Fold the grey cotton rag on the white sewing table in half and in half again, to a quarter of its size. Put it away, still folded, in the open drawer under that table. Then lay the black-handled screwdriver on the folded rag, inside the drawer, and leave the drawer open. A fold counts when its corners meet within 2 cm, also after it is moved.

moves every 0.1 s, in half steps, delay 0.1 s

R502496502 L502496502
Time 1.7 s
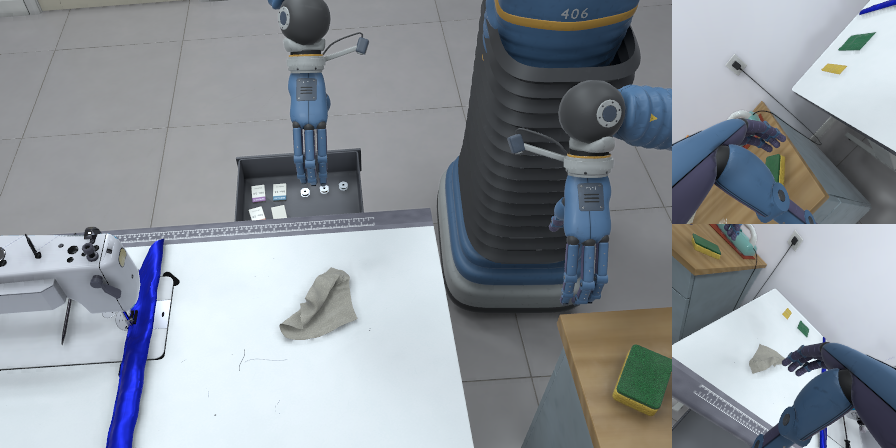C550 R479712473500600500496500400116t515473639i523611642m506611642r489611637e442623608 L573712407500600500504500600116t515527639i523389642m506389642r489389637e693690454

Ri499500500m500498500
Ri497500500m499475498r500488501
Ri495500500m499442479r499450491
Ri494500500m500434453r500428464
Ri495500500m501456450r502441437
Rm502483464r502474447
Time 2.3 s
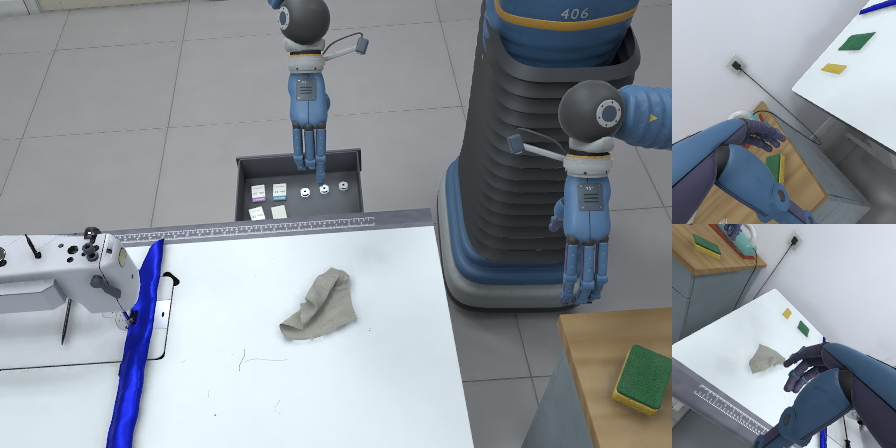C550 R479712473500600500496500400093t515473639i518611642m505551618r489558625e442623608 L573712407500600500504500600116t515527639i523389642m506389642r489389637e693690454

hold
Rm500499493r501500492
Rt500501500
R505500497500506500500t500504502i500496500
R506506487500514500500t500507503i500493500
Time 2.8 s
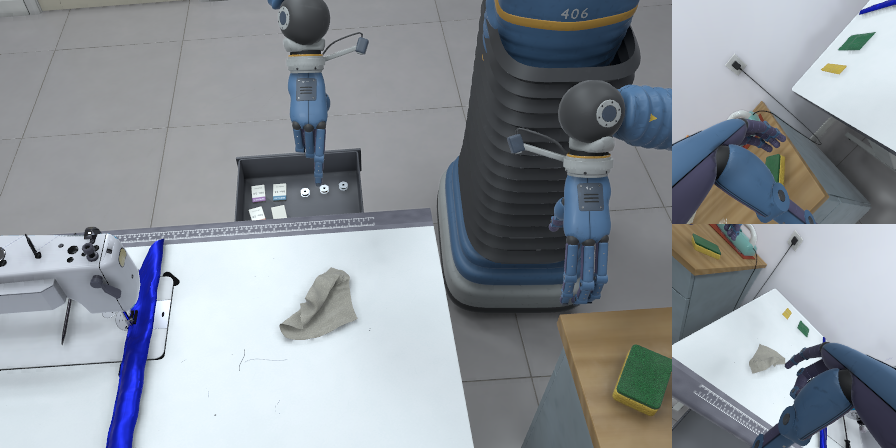C550 R479712473500600500496500400085t515473639i515611642m506534581r491532571e442623608 L573712407500600500504500600116t515527639i523389642m506389642r489389637e693690454

R509516471500526500500t500509502i500490500
R511526459500538500500t500510501i500490500
R514528454500542500500t500508502i500490500e470544417
R514526456498540500500t500510500i500490500e470554417
R512526457498540498500t500509500i500490500e482536418
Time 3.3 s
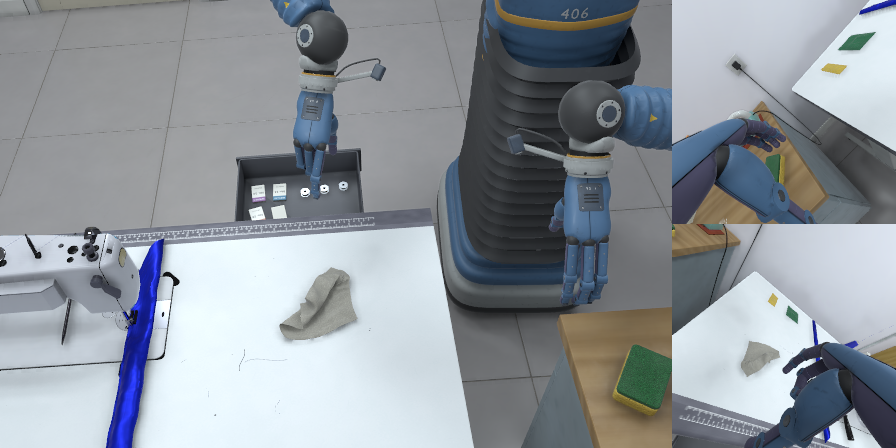C550 R482717464501600501470501405064t515486642i515596642m506534581r491531571e439626594 L573712406500600500504500600116t515527639i523389642m506389642r489389637e693690454

R511522459500538498500t500509500i500489500
R513524462500538500500t500506500i500489500e514484409
R514524458500540500500t500507498i500489500e539444397
R515528452500544500500t500507499i500490500e556432382
R516530446498548500500t500506501i500490500e557450374
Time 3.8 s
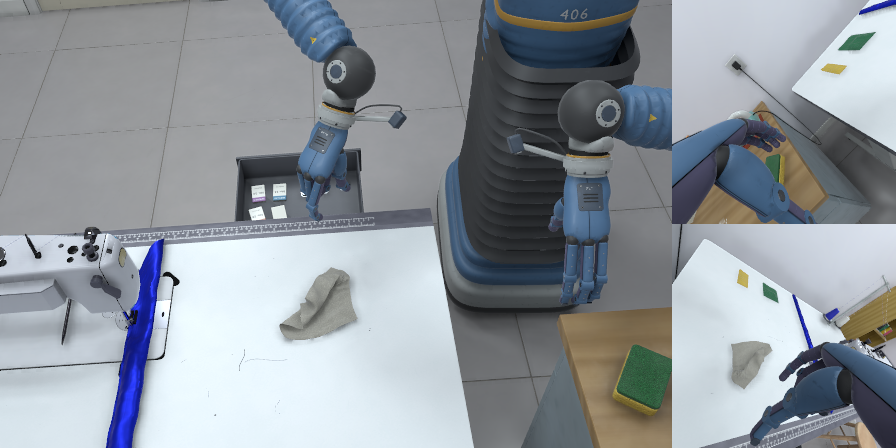C550 R484725453502600501438502422043t515498643i515579642m506534581r491531571e441624571 L573712407500600500504500600116t515527639i523389642m506389642r489389637e693690454

R516536446498550498500t500507501i500490500
R516534446498550498500t500509501i500495500
R516534446500550500500t499511501i500495500
R516532446500550500500t499512501i500496500
R517530448500548500500t499501500i500498499e541524398
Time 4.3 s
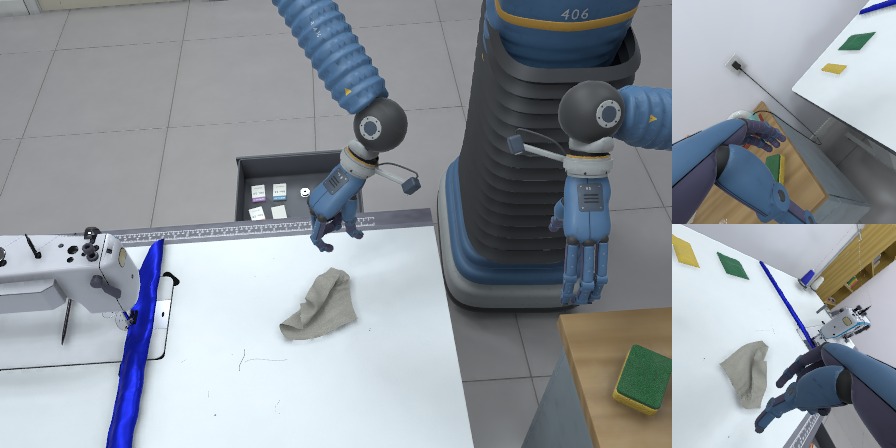C550 R488735437503600499410502457026t516509644i515566642m506535580r491531570e456616540 L573712407500600500504500600116t515527639i523389642m506389642r489389637e693689454

R514526456498542498500t499503501i500495499m501499497r500500498e516548420
R508520469498530498500t499502500i500499500m500499500r499500500e504550444
R503508482500518500500t499504500r500500501e502534464
R503500494500508500500m500499501r500500501e502520478
Rt499504500
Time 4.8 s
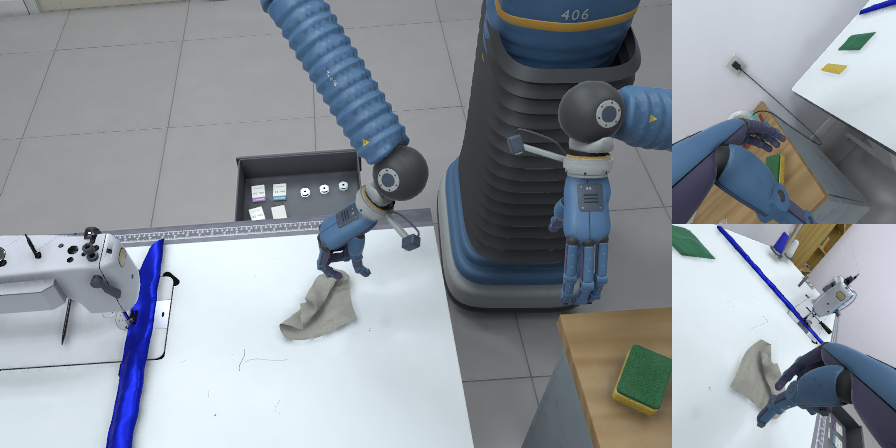C550 R491743427504600498401504489020t516514645i515562642m506535580r491531570e461623523 L573712407500600500504500600116t515527639i523389642m506389642r489389637e693689454

Rt499504500
Rt499504500
Rt499504500
Rt499502500i500497499m500499500
R501492504t499500500i499500500 L502496502
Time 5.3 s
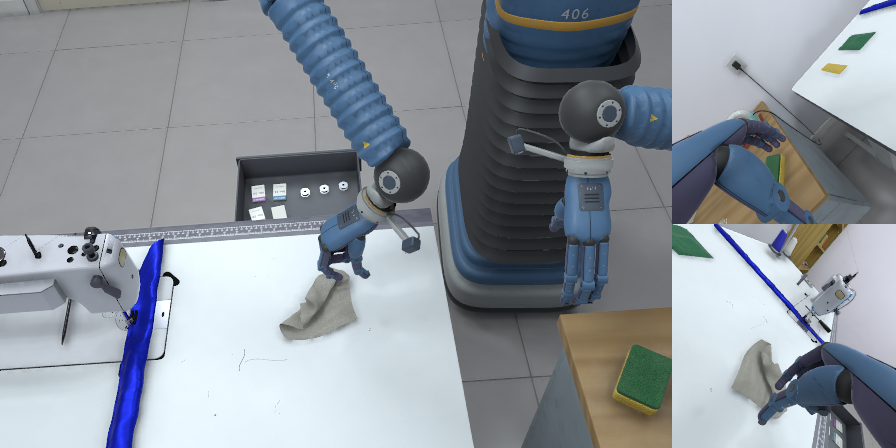C550 R491743426504600498401504490018t516516645i515563642m506536580r491531571e461624522 L574712407500600500504500600116t515527639i523389642m506389642r489389637e693689454

Rt499503500i500501500
Ri500498500m501499499r500500499
Rt499504500m501499497r500501497
Ri500496499m500499496r500500496
Ri500502501m500498501r500500501
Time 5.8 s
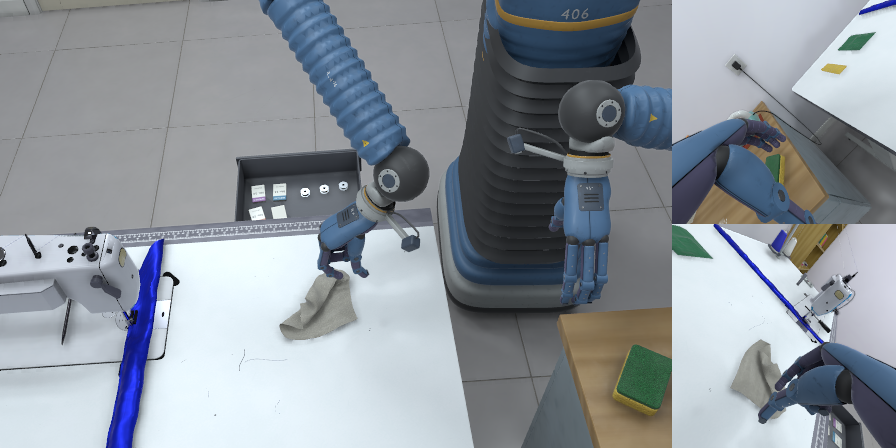C550 R491742427504600498401504490016t516518645i515561642m507536579r491532569e460624523 L573712407500600500504500600116t515527639i523389642m506389642r489389637e693689454

R498502498i500503501m500499501
R489514492m500499501
R482526487
R479536482
R484538485
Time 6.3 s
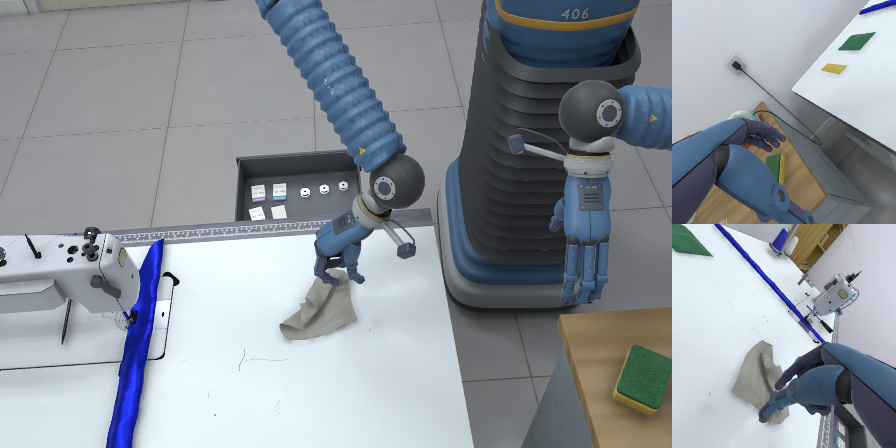C550 R488746425504600498401504490016t516518645i515563642m506536579r491532570e460626521 L573712407500600500504500600116t515527639i523389642m506389642r489389637e693689454

R491532492
R496526497
R500522500
R502516502
hold
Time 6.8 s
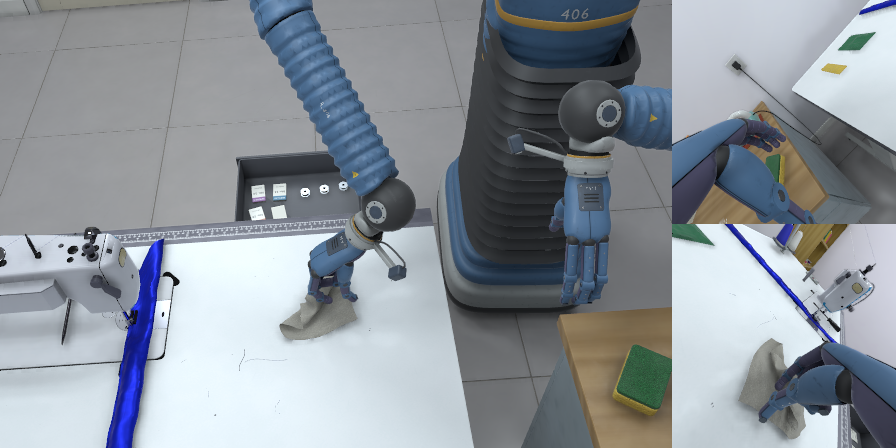C550 R486755422504600498401504490016t516518645i515563642m506536579r491532570e461630517 L573712407500600500504500600116t515527639i523389642m506389642r489389637e693689454

hold
hold
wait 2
R502496500
hold
R504494501
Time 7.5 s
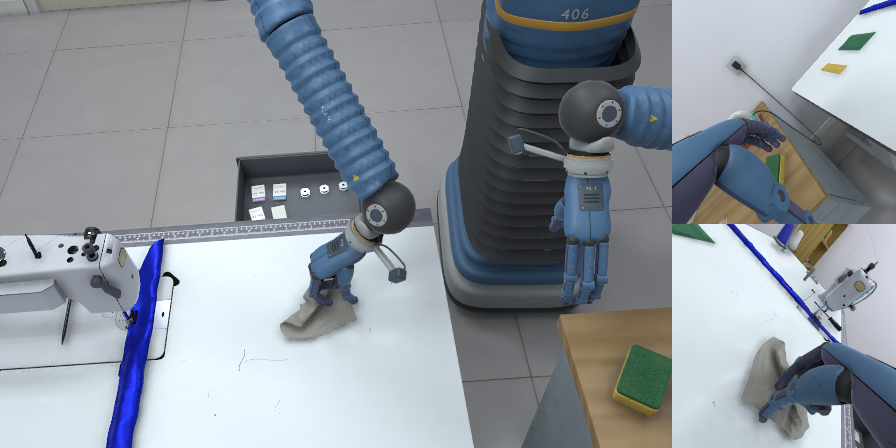C550 R486756422504600498401504490016t516518645i515563642m506536579r491532570e461631516 L573712407500600500504500600116t515527639i523389642m506389642r489389637e693689454

hold
hold
R502496502
hold
R502498502
R502500502
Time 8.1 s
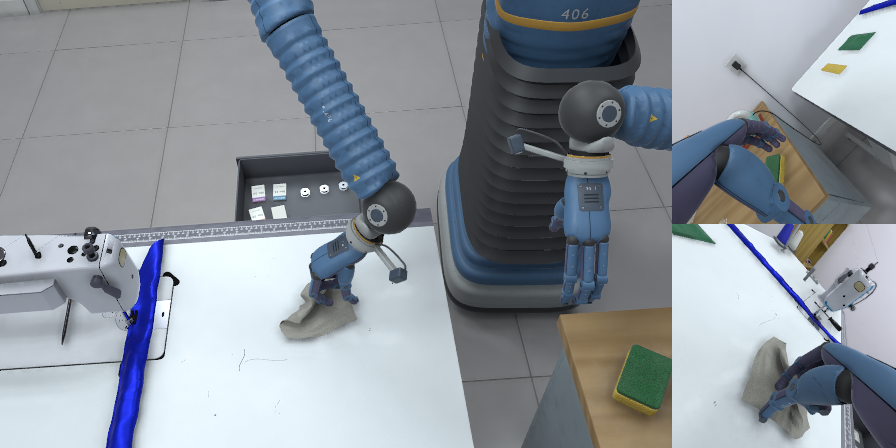C550 R486756422504600498401504490016t516518645i515563642m506536579r491532570e461631516 L573712407500600500504500600116t515527639i523389642m506389642r489389637e693689454

R502502502
R502502502
hold
hold
R502496500
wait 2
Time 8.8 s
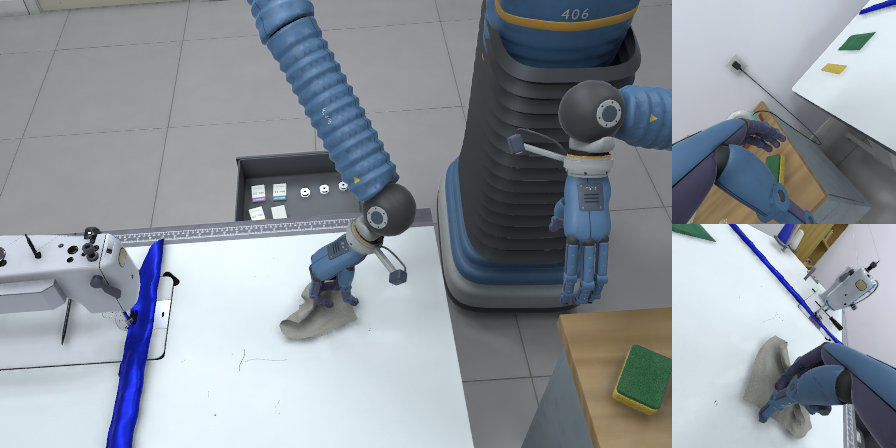C550 R486757422504600498401504490016t516518645i515563642m506536579r491532570e461631515 L573712407500600500504500600116t515527639i523389642m506389642r489389637e693689454

R502498502
R502500502
R502502502
Rt498502500
hold
R502502502
Ri499501500
Rt497503499
Rt498502499i499500500m500498501
Rt499505500i500496501
Rt499505500
Ri500496500
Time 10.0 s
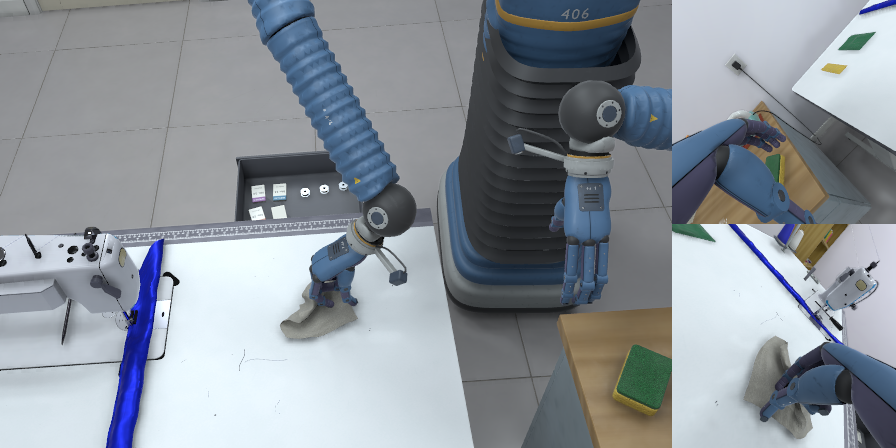C550 R486758422504600498401503490013t515520644i515561642m506536580r491532570e461631515 L573712407500600500504500600116t515527639i523389642m506389642r489389637e693689454

Rt499505500i500495500
Rt499505500i500495500
hold
R502500502t499505500i500496500
Ri500496500
